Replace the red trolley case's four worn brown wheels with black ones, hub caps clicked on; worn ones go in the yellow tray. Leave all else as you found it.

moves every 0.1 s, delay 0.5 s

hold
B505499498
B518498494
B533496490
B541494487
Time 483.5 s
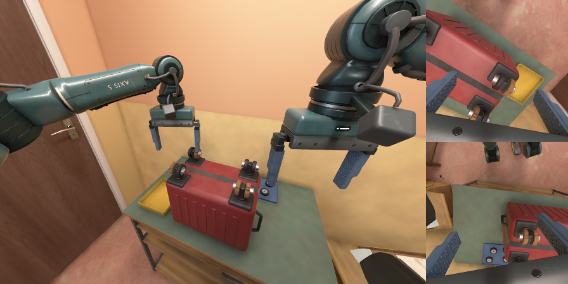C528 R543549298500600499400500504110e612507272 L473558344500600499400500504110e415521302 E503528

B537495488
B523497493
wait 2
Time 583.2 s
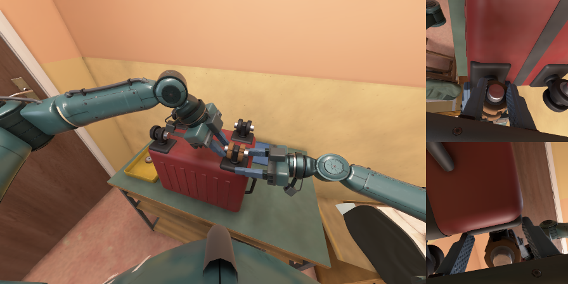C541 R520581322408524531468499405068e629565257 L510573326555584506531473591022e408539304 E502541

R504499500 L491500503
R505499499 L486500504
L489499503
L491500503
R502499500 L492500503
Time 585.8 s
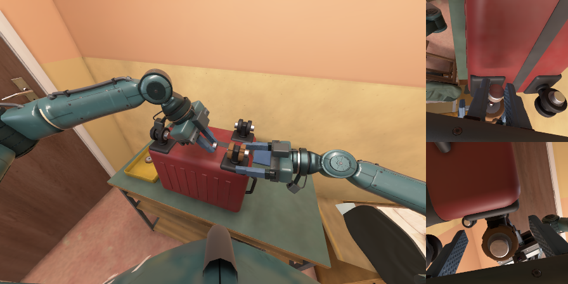C541 R521575322409526532467501406088e630560258 L501573329555583506532473591021e401541300 E502541

R491484502496502477500 L483487503
R488488502496502478500 L481485503
R486494503496501480500 L480482503
R487500503497501484500 L479479504e490491491
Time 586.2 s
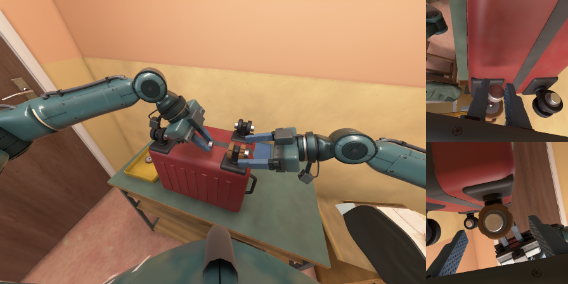C541 R522568321417545533465506406088e629550264 L497572330555583506531473591021e399540298 E502541

R489505503499501490500 L479478505e491488491
R493507502 L483482504e493492493
R497505500500500499500 L491491501
hold
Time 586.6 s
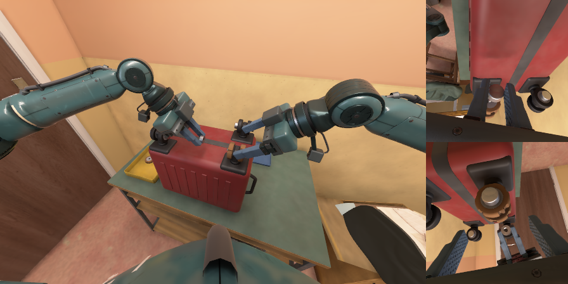C541 R518562322437571532466512407088e619542282 L490566331555583506531473591021e394539295 E502541

hold
L501500501
hold
L500500500
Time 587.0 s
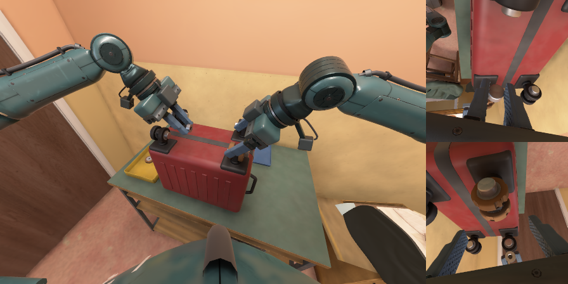C541 R514564323447579531467515407088e614539288 L483558332555583506531473591021e391536292 E502541

R501506501500499500474
R503517502499499500500
R504524502499499500500
R503521502
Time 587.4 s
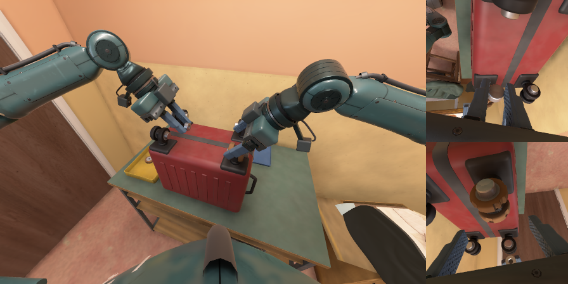C541 R514564323447579531467514407088e613540288 L483558332555583506531473591021e392536292 E502541

R502514501
hold
hold
hold
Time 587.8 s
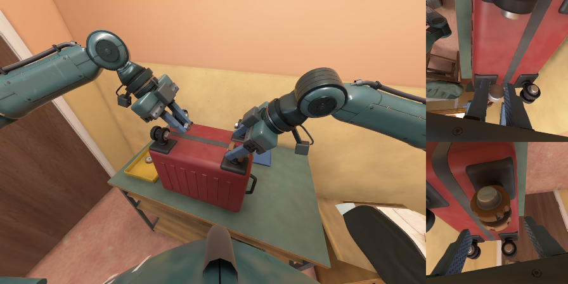C541 R515571323446579530468514406062e614543287 L482558332555583506531473591021e391536292 E502541

R500500500500500499460
R500500500500500500460
R500500501500500500460
R500500500500500500460
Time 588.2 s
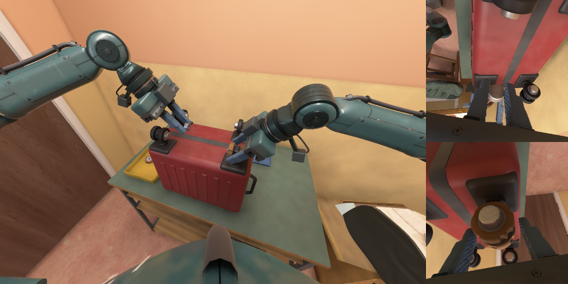C541 R515574324446579530468514406062e615545286 L482558332555583506531473591021e391536292 E502541

R500500500500500500490
R500500500500500500490
R497500501500500500490
R493500503
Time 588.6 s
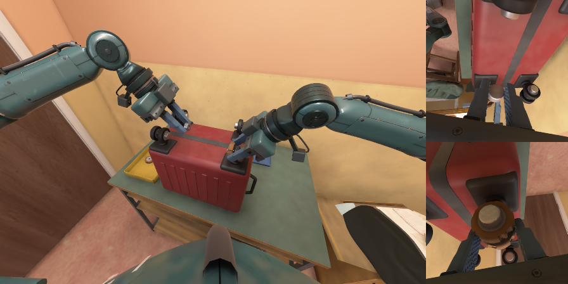C541 R515574324446579530468514406047e615545286 L482558332555583506531473591021e391536292 E502541

R489500504
R487500505
R487499504
R491496502
R494487501
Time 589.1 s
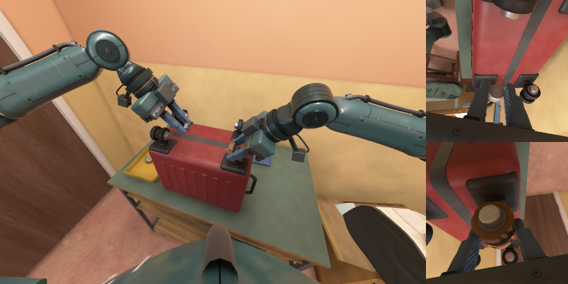C541 R514574324447579530468514406047e614545287 L482558332555583506531473591021e391536292 E502541

R494475500500500499500e492483507 Le500501500
R495470501497500493500e483474513
R496471501494501484500e471464519
R500475501492502478500
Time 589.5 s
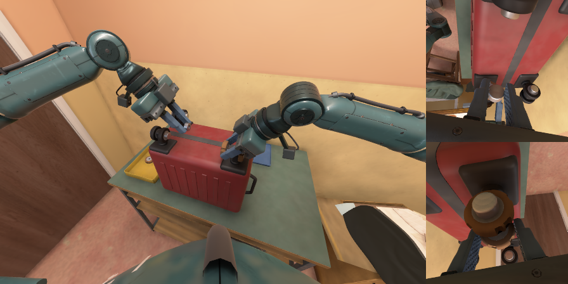C541 R509573326447579530468514406047e610544291 L482558332555583506531473591021e391536292 E502541

R504478500491502475500
R509479498491502475500
R513482496492502477500
R516486494493502481500e479473500
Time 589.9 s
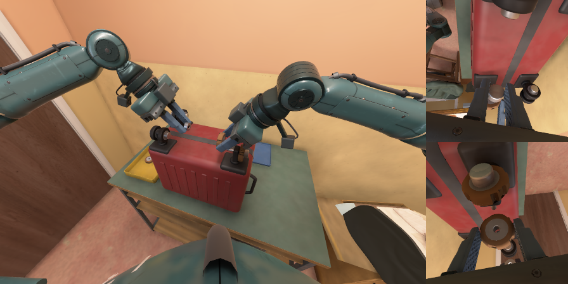C541 R507563326452583528469513406047e603534296 L482558332555583506531473591021e391536292 E502541

R518489493494502484500e488473495
R514492494496501489500e494479494
R507496497498500495500
hold
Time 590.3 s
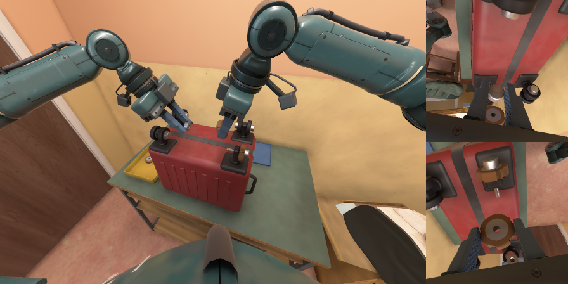C541 R510554326484597517471512405047e588520301 L483558332555583506531473591021e392536292 E502541

hold
hold
hold
hold
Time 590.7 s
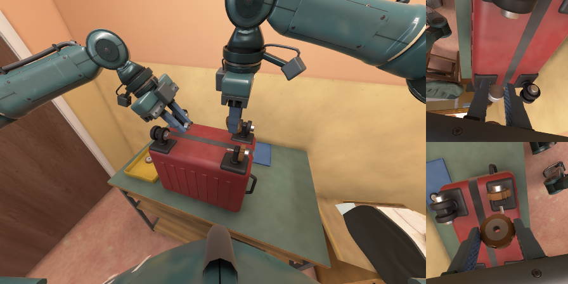C541 R516550323504599510471511405047e584512300 L483558332555583506531473591021e391536292 E502541

R499501500
hold
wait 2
B501502501
B503508505
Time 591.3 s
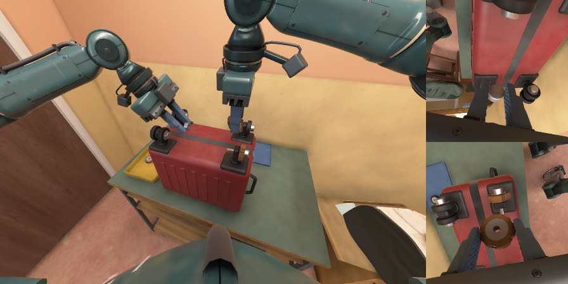C541 R516550323504599510471511405047e584512300 L482558332555583506531473591021e391536292 E502541

B506515511
B509523516
B511529520
B512533523
B513534524
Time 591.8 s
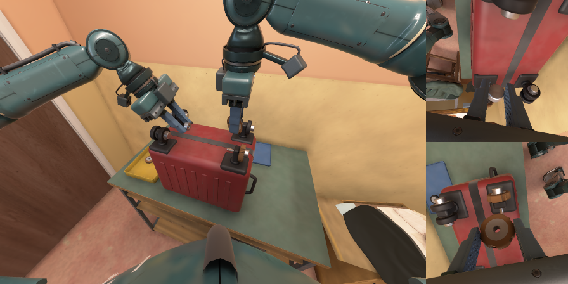C540 R516550323504599510471511405047e584512300 L482558332555583506531473591021e391536292 E502541

B513532523
B511529521
B509523517
B506516512
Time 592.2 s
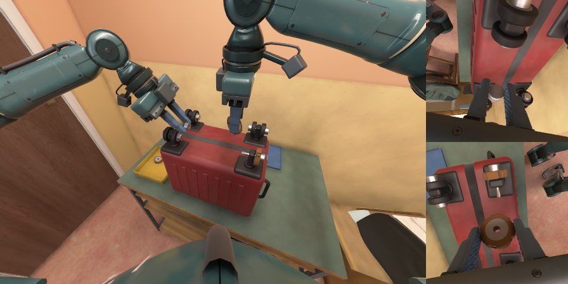C541 R516550323504599510471511405047e584512300 L482558332555583506531473591021e391536292 E502541

B503508506
B502505503
L501500499500500501500 B505508506
L500500500 B509516512
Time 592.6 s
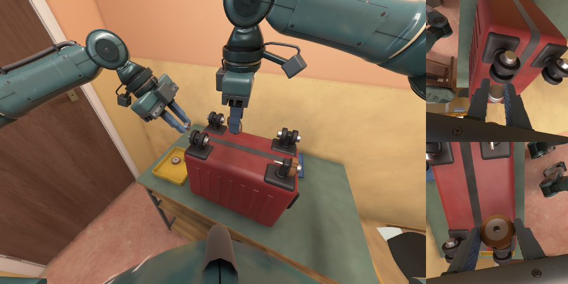C541 R516550323505599510471511405047e583512300 L482558332555583506531473591021e390536292 E502541

B513525518
B516531522
B517533524
B517533524
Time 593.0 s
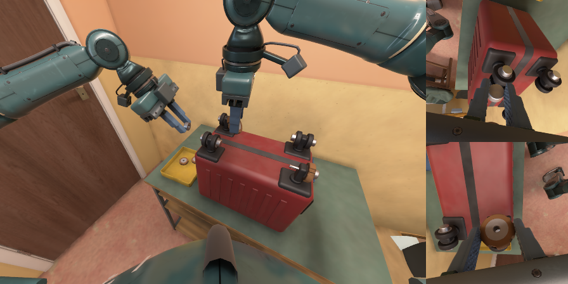C540 R516550323504599510471511405047e583512300 L482558332555583506531473591021e390536292 E502541

B516531522
B514527519
B511520515
B507512510
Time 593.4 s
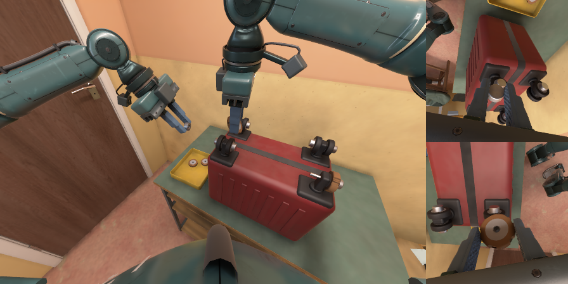C541 R516550323504599510472511405047e584512300 L483558332554584506532473591021e392536292 E502541

B503506505
B504506505
B509513510
B516522518
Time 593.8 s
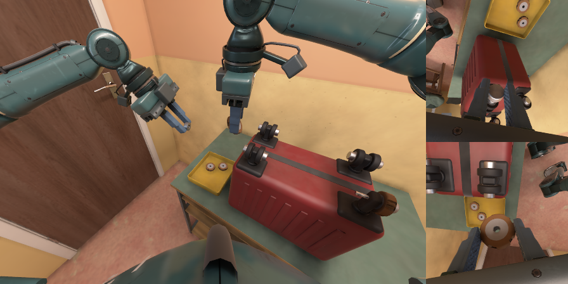C541 R516550323505599510471511405047e584512299 L483558332555584506532473591021e392536292 E502541

B521529524
B523532526
B523532526
B521530524
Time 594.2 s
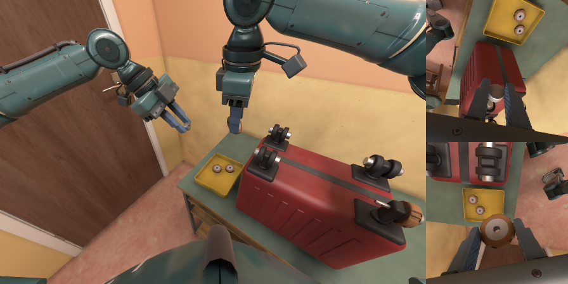C540 R516550323504599510471511405047e583512300 L482558332554584506532473591021e391536293 E502541

B517525521
B512517514
B506508507
B504505505
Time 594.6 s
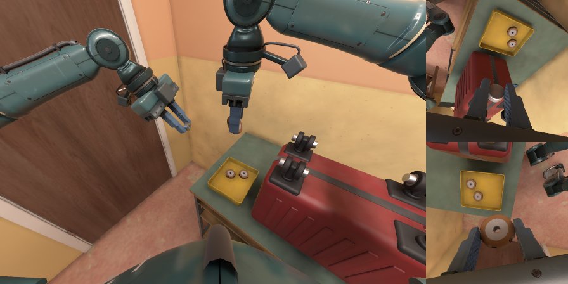C541 R516550323504599510471511405047e582512302 L483558332554584506532473591021e390536292 E502541

B509510509
B517519516
B524527522
B528531526
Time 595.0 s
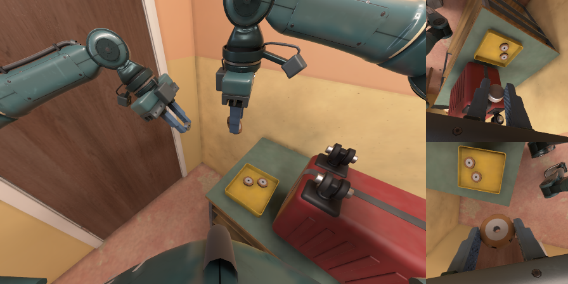C541 R516550323505599510472511405047e584512300 L483558332555583506532473591021e392536292 E502541

B529532527
B526529525
B521523520
B514515513
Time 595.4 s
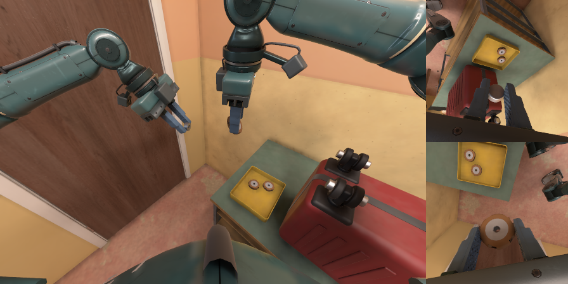C540 R516550323504599510471511405047e582512302 L482558332554584506532473591021e389536293 E502541

hold
hold
hold
hold
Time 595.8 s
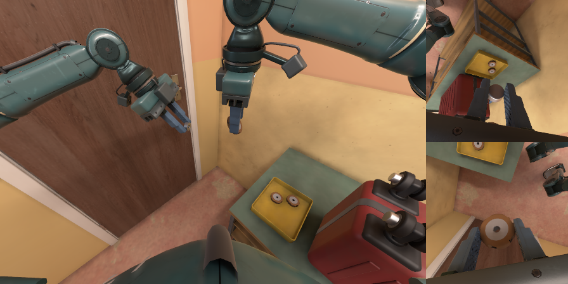C541 R516550323505599510471511405047e583512301 L483558332555584506532473591021e391536292 E502541

hold
hold
hold
R512504496500500499500e510494493
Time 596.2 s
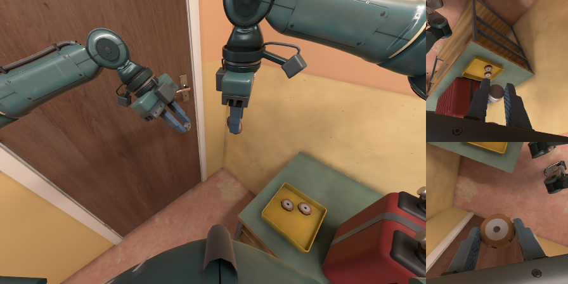C540 R516550323504599510471511405047e584512300 L482558332554584506532473591021e391536293 E502541

R525509492499500497500e521493488
R539515488498500495500e530500486
R545520486497500494500
R548526485496500492500
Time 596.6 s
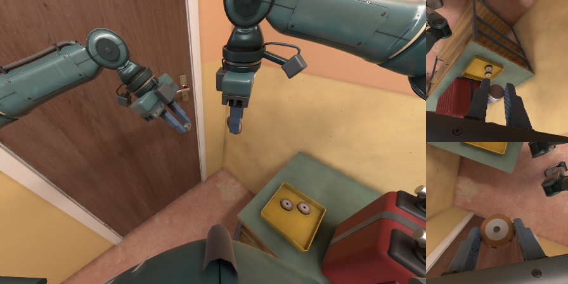C541 R516550323504599510471511405047e584512300 L483558332554584506532473591021e392536292 E502541

R547528485496500491500e530508483
R546531485496500490500e527503481
R544534486496500490500e524507484
R542538487496500490500e522515488
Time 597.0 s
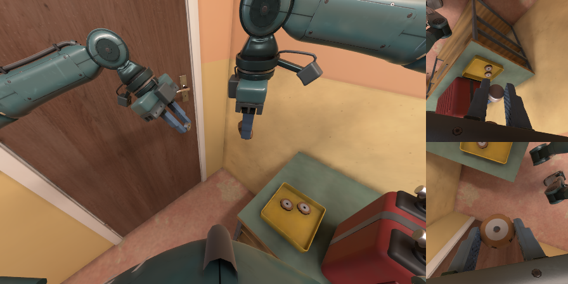C541 R530556319510599508472510405047e595512294 L483558332554584506532473591021e392536292 E502541

R539540488495500490500e518520492
R536542489495501490500e514520494
R534544490496501490500e510519496
R531546491496500490500
